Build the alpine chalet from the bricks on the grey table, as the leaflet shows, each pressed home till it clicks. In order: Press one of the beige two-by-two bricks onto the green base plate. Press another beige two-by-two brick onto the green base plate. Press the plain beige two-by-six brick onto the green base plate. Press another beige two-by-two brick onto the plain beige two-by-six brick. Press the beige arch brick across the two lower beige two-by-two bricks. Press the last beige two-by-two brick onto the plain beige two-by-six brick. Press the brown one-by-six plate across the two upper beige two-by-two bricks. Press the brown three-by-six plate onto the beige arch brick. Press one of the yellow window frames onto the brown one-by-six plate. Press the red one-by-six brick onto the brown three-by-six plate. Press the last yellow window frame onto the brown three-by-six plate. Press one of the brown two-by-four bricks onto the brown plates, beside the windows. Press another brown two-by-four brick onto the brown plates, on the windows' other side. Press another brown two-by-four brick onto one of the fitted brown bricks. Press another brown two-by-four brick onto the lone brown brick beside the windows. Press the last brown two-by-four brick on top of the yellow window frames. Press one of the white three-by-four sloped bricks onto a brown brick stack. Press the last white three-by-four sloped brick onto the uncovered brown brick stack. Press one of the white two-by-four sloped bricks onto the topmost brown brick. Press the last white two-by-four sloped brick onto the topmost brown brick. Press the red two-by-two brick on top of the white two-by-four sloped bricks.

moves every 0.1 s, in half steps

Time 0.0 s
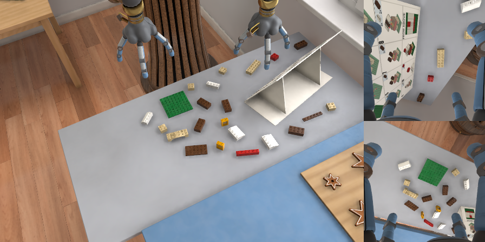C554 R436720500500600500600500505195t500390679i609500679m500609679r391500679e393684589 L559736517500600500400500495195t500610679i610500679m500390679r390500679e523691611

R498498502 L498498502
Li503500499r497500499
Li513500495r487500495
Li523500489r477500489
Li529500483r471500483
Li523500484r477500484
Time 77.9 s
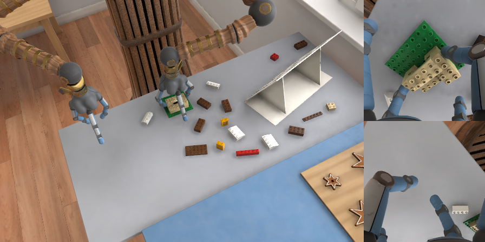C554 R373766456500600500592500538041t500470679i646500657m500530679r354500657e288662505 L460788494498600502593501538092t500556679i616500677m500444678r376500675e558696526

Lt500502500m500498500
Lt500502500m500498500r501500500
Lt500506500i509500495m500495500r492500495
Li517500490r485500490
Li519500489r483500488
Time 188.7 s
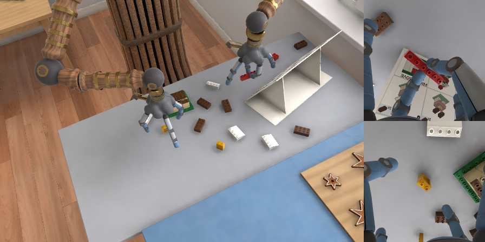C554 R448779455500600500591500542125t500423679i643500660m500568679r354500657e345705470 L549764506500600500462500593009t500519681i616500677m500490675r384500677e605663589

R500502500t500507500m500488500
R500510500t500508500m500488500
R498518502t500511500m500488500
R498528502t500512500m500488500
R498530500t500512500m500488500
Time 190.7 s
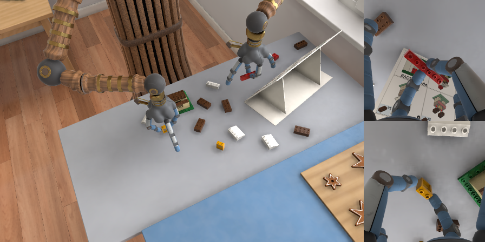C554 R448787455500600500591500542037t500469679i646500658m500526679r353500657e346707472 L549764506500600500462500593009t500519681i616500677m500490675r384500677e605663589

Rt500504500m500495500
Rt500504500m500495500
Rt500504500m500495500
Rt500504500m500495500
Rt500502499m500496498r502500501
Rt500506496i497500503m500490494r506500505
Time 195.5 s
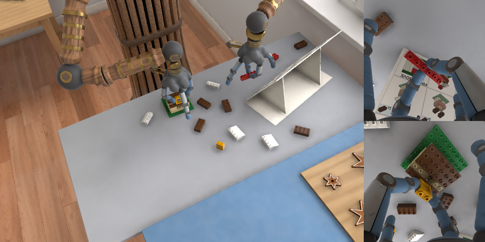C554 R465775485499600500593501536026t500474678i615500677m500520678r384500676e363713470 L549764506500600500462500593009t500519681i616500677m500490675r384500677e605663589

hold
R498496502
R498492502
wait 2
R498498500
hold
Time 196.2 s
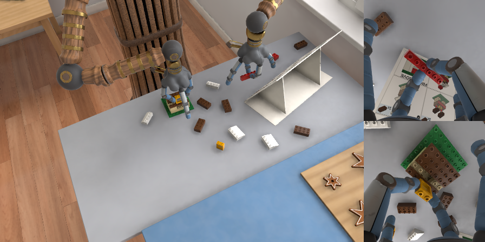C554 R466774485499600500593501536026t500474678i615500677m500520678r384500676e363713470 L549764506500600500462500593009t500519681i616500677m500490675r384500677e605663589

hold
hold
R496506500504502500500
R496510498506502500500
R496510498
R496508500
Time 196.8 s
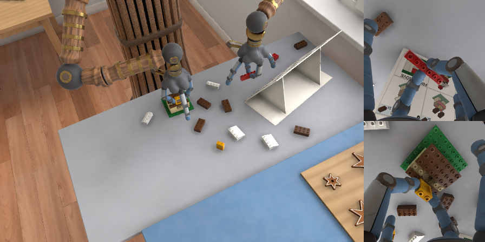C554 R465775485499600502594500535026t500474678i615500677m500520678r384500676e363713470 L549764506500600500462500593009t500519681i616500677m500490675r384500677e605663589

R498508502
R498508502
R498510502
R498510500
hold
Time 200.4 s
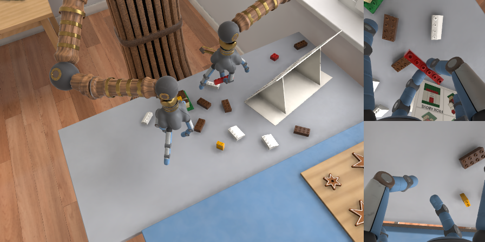C554 R463765428500600502597501475041t500469679i644500659m500530678r354500658e365701460 L516765503496599510463489592009t500519681i616500677m500490675r384500677e596674562

R499496408496530500500 L390504491510502504500e446538414
R498498424496524500500 L390506491510500504500e442538418
R498500442496518500500 L388504491508500506500e436538422
R497502462496512498500 L390504491508502506500e432536426
R499500478496508498500 L392502493508502504500e428534430
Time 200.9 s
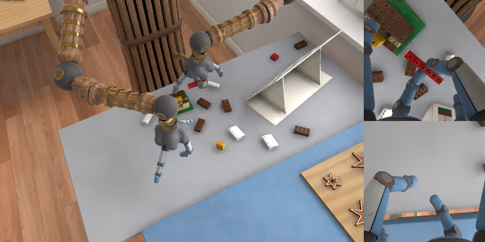C554 R463765409500600501590500456041t500469679i644500659m500530678r354500658e370698456 L485767500493598519465480591009t500519681i616500677m500490675r384500677e579684540

R498500492 L396502493508500504500e428530436
L404506493508500504500e432526444
L424510494506500504500e443522458
L444512496504500504500
L464512499
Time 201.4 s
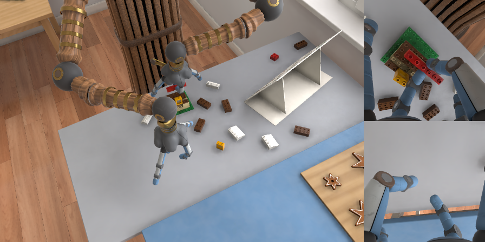C554 R463766407500600500589500454041t500469679i644500659m500530678r354500658e370698456 L462769499490596526466472590009t500519681i616500677m500490675r384500677e562691526

L480510499
L492506502
L498502502500500502500
hold
L502498502
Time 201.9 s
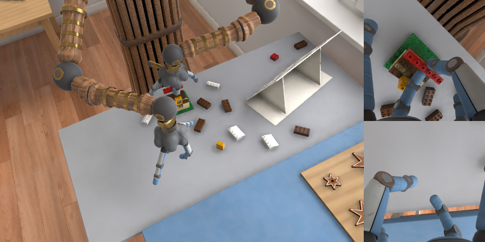C554 R463766407500600500589500454041t500469679i644500659m500530678r354500658e370698456 L459771498489596527466471590009t500519681i616500677m500490675r384500677e560692525

hold
hold
R502496502 L502498504
L504498504
R502498504
R502498504
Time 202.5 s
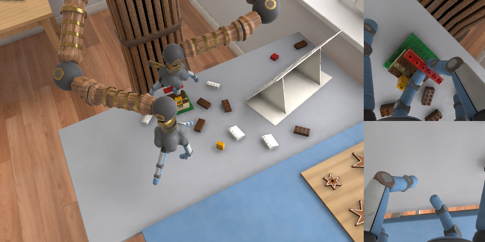C554 R463766407500600500589500454041t500469679i644500659m500530678r354500658e370698456 L460770498489596526466471590009t500519681i616500677m500490675r384500677e560692525

hold
hold
L502512504
L502524504
L500532504
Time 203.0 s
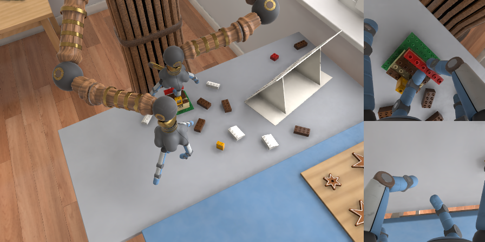C554 R463766407500600500589500454041t500469679i644500659m500530678r354500658e370698456 L460774499489596527466471589009t500519681i616500677m500490675r384500677e560693526

L500530502
L502522502
L502512502
L500510502e496498496
L500514502
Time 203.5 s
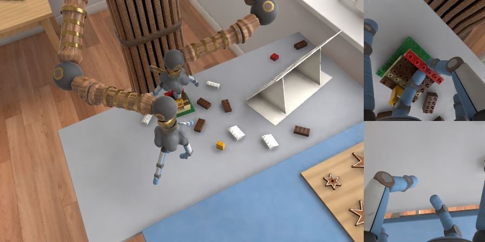C554 R463765407500600500589500454041t500469679i644500659m500530678r354500658e370698456 L459779499490596526466472590009t500519681i616500677m500491675r384500677e559695527

L502518502502500500500
L502518502
L504518502t500478487m500515490
L504516502
L504510502
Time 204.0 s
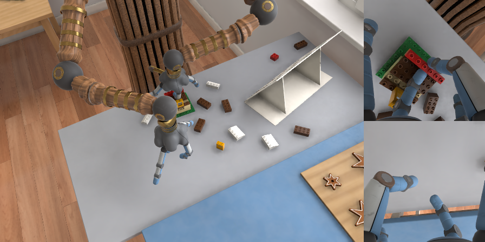C554 R463765407500600500589500454041t500469679i644500659m500530678r354500658e370697456 L459779499490596525466473590008t500521681i616500677m500493674r384500677e558695526

L504504502
L504500502
L502498502
hold
Lt500481489
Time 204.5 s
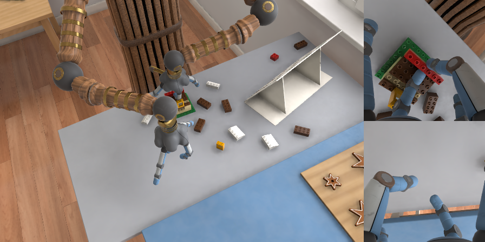C554 R463765407500600500589500454041t500469679i644500659m500530678r354500658e370698456 L460779498490596526466472590009t500519680i616500677m500490675r384500677e559695526

hold
hold
L502492512
L505486522500500500500m500518488
L515490540498500500500t500482490m500520486
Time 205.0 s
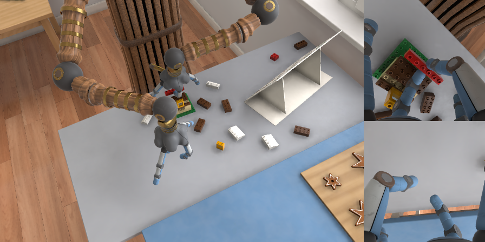C554 R463766407500600500589500454041t500469679i644500659m500530678r354500658e370698456 L460777501490596526466472590009t500518680i616500677m500490676r384500677e560695527

L524498555498500498500
L530502561496500498500e537498535
L532508561e539496537
L534520555e535500539
L533532549500500498500
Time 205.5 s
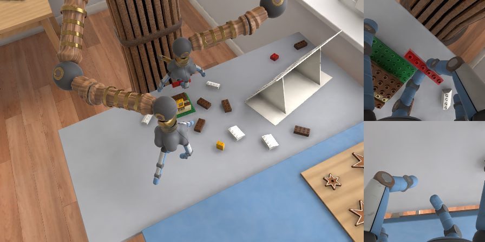C554 R463765407500600500589500454041t500469679i644500659m500530678r354500658e370698456 L469781517491597524465474590009t500519680i616500677m500490676r384500677e570695538

L531540541
L525546533
L517542521
L508532510500500500500t500483491
L500518504
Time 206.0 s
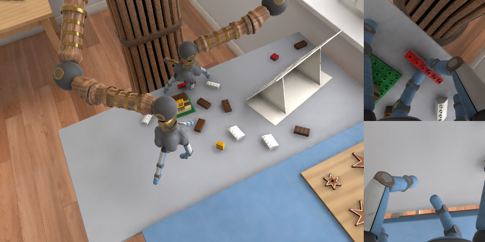C554 R463765407500600500589500454041t500469679i644500659m500530678r354500658e370697456 L474791522491597524465475590009t500519680i616500677m500490676r384500677e573698545

hold
hold
Lt500487493m500515490
Lt500495498m500505497
Lt500501500m500499500
Lt500501500m500499500
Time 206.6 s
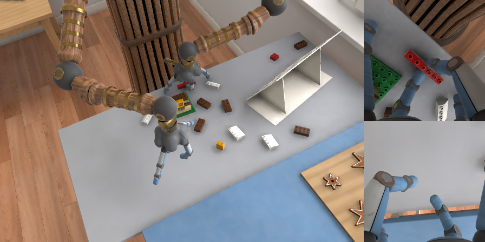C554 R463765407500600500589500454041t500469679i644500659m500530678r354500658e370697456 L473791522491597524465475590012t500521681i616500677m500489676r384500677e573699545

Lt500502500m500498500
Lt500502499m500498500
Lt500505499i506500497m500493501r494500497
Lt500505498i517500491m500488502r483500491
Lt500503499i519500489r480500488
Li516500489m500493502r481500487
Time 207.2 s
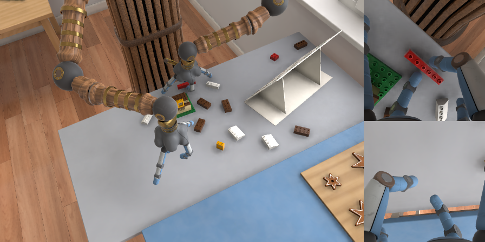C554 R463765407500600500589500454041t500469679i644500659m500530678r354500658e370697456 L473791522491597524465475590028t500527679i630500670m500479677r370500670e573699545

Li513500490m500496502r486500490
L500498500t500499500i511500491m500495503r490500492
L500498502498500500500i508500494
L500498504492500498500m500494502
L498498508484502494500i502500499m500495502r498500499
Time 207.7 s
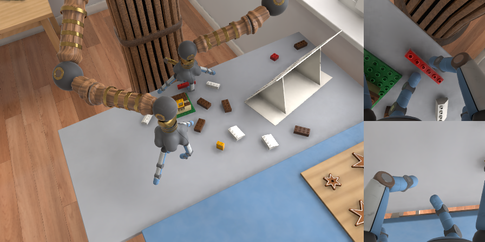C554 R463766407500600500589500454041t500469679i644500659m500530678r354500658e370697456 L473791522492597521465477591030t500526679i646500658m500476678r355500658e573699545

L496496510478502491500m500495502
L496496512476500491500m500496502e500498496
L496496510476500491500i501500499m499500500
L496498508480502493500i502500498m500502499
L498498506
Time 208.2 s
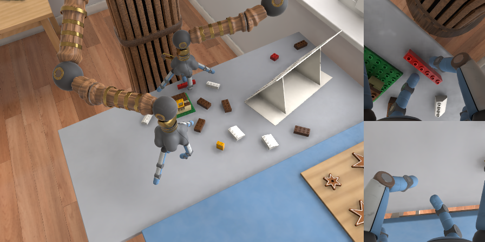C554 R463765407500600500589500454041t500469679i644500659m500530678r354500658e370698456 L473790524499600501465498594034t500526679i644500659m500472680r355500659e572699545

L500498504496500498500m500502499
hold
hold
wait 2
Lt500494500i502500498m500505500
hold
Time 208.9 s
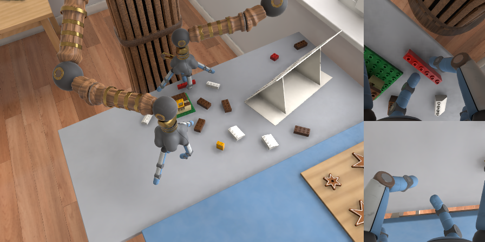C554 R463765407500600500589500454041t500469679i644500659m500530678r354500658e370698456 L473790524500600500465500594030t500524679i644500660m500475679r355500659e572699545

Lt500494500m500505500
Lt500494500m500506500
Lt500494500m500505500
Lt500494500m500506500
Lt500494499m500506499
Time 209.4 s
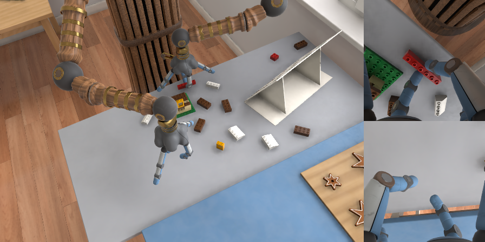C554 R463765407500600500589500454041t500469679i644500659m500530678r354500658e370698456 L473790524500600500465500594013t500515680i643500660m500482680r355500659e572699545

Lt500496497m500506497
Lt500490493i499500500m500514491r502500502
Lt500485490i496500504m500522485r506500505
L500494502t500484490i493500506m500523485r509500508
L498484500i493500505r509500507
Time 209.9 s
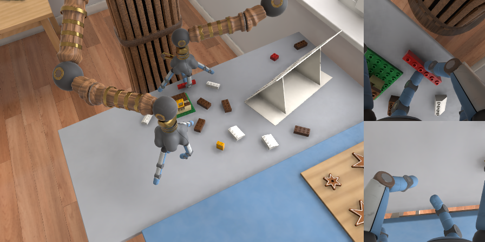C554 R463766407500600500589500454041t500469679i644500659m500530678r354500658e370698456 L473790524500600500465500594010t500513678i638500664m500484678r360500663e572699545

L496472492i493500505r508500506
L491458478i493500505r506500504
L479448457i493500505r503500502e485484466
L470446437e473482451
L466454425i499500501e467486447
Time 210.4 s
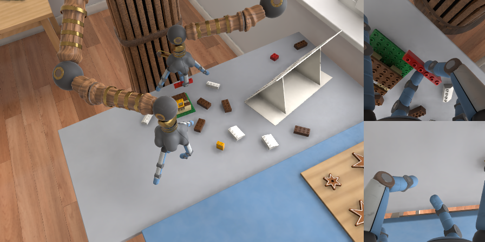C554 R463765407500600500589500454041t500469679i644500659m500530678r354500658e370697456 L469779514500600500466500594009t500513678i628500672m500484678r373500673e569696538

L466464425500498500500e465490451
L470476433e467492459
L478490445e473494469
L483500462
L491506478
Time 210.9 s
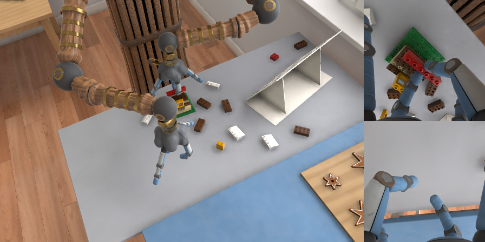C554 R463766407500600500589500454041t500469679i644500659m500530678r354500658e370698456 L461774497500600501465500594009t500513678i627500672m500484678r373500673e560694527

L496508490
hold
hold
hold
L500508504
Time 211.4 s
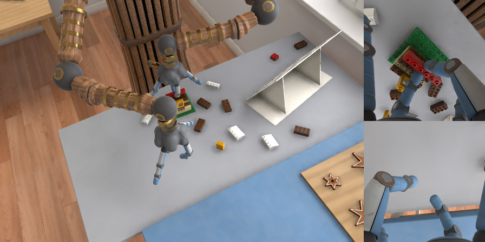C554 R463765407500600500589500454041t500469679i644500659m500530678r354500658e370698456 L461775496500600500465500594009t500513678i627500672m500484678r373500673e559695527

L500514506
L500514506
L500510502
L500510502
L500516502
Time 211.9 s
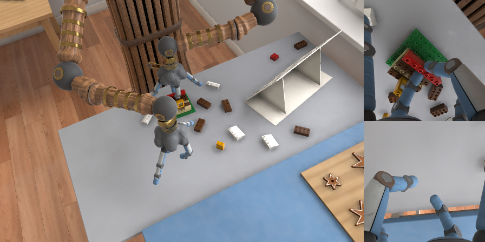C554 R463765407500600500589500454041t500469679i644500659m500530678r354500658e370697456 L461778496500600500465500594009t500513678i627500672m500484678r373500673e559696528

L502518504
L502520504
L502518502
hold
L502510502
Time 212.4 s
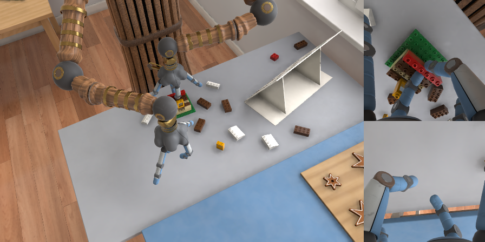C554 R463765407500600500589500454041t500469679i644500659m500530678r354500658e370697456 L460779496500600500465500594009t500514678i627500672m500485677r373500673e559697528

L502504502
L502502502e500494496
L502498502
hold
hold
L500492502
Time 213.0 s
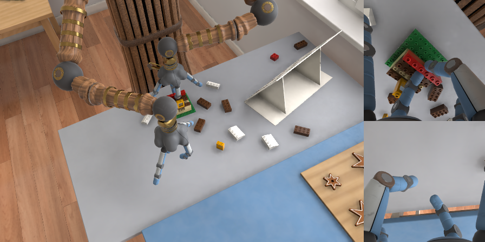C554 R463766407500600500589500454041t500469679i644500659m500530678r354500658e370697456 L461778496500600500465500594009t500514678i627500672m500485677r373500673e559696528

L500488502
L500486504
L502486504
L502490502
hold
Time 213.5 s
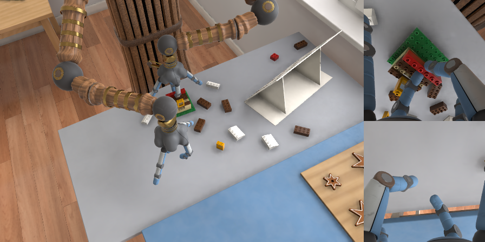C554 R463765407500600500589500454041t500469679i644500659m500530678r354500658e370697456 L461776496500600500465500594010t500513678i627500672m500484678r373500673e559695527

hold
Lm500523485
L500498502
L500502502
L500508502
L500512502
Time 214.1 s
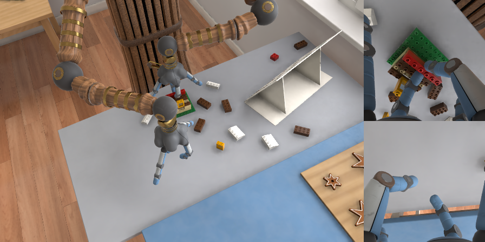C554 R463765407500600500589500454041t500469679i644500659m500530678r354500658e370697456 L461777496500600500465500594009t500513678i627500672m500484678r373500673e559696527

L500510502
L500506502
hold
hold
L502500504t500487492m500520488r498500499
Lt500494497i501500500m500508496r499500499
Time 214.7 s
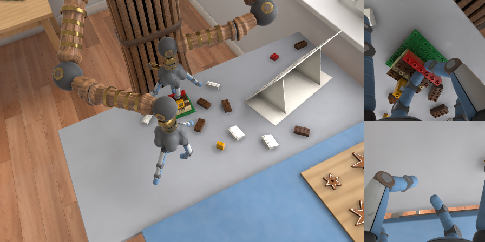C554 R463766407500600500589500454041t500469679i644500659m500530678r354500658e370697456 L460778496500600500465500594009t500514678i627500672m500485677r373500673e559696528

Lt500501500m500499500r501500500
Lt500501500r501500500
Lt500502500i500500501m500499500r502500502
Lt500502500i498500502m500498500r503500502
L500498502t500505500i501500500m500495500r501500501
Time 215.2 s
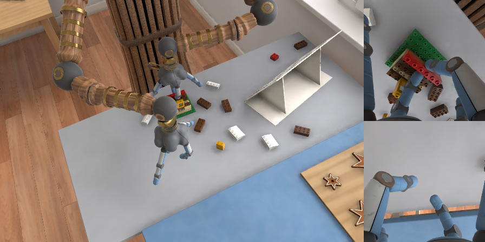C554 R463766407500600500589500454041t500469679i644500659m500530678r354500658e370697456 L461778496500600500465500594014t500517679i627500672m500483678r375500673e559696528

Lt500506500i510500493m500493501r488500492
Li513500490r483500488
Li509500493m500499501
L502500502i505500496m500499501r490500492
Li505500496r495500496
